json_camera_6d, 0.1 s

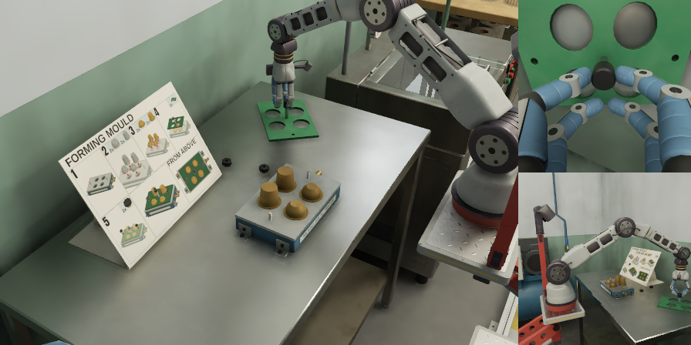R 74 -227 1830, 0 80 60, 17 59 -79, 20, tips 18 -19 146, 18 18 146, -18 11 145, -18 -9 145. Base. Camera 981, 0 -80 -60
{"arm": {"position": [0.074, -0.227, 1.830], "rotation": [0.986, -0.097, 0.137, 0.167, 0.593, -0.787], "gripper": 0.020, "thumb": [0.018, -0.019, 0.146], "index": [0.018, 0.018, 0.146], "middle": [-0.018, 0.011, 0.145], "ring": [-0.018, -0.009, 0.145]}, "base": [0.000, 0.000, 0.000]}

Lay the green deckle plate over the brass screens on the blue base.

{"arm": {"position": [0.073, -0.227, 1.830], "rotation": [0.986, -0.097, 0.137, 0.168, 0.593, -0.787], "gripper": 0.020, "thumb": [0.018, -0.017, 0.145], "index": [0.018, 0.013, 0.145], "middle": [-0.018, 0.008, 0.144], "ring": [-0.018, -0.008, 0.144]}, "base": [0.000, 0.000, 0.000]}
